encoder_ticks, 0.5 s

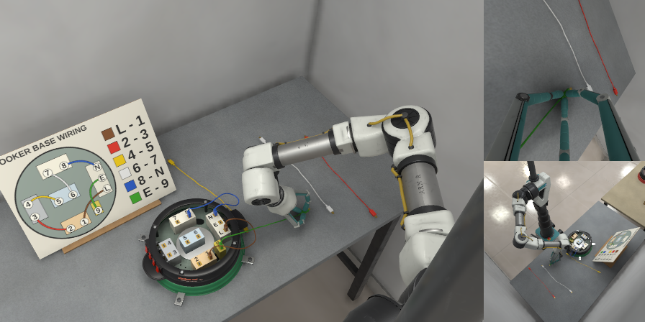R joints 94 42 -117 99 -112 94 28, 491 -333 14, 3 -57 -82, -85 -45 28, 7, tips 0 -9 199, 8 5 200, -9 5 199. Torso joints 362. Base. Camera -43 218 1127, 54 -34 -77, -52 -85 1
3117,2530,722,3170,770,3119,2365,7,0,-9,199,8,5,200,-9,5,199,362,0,0,2048

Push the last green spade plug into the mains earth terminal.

3101,2462,695,3144,741,3186,2411,10,0,-13,201,9,5,200,-9,5,200,362,0,0,2048
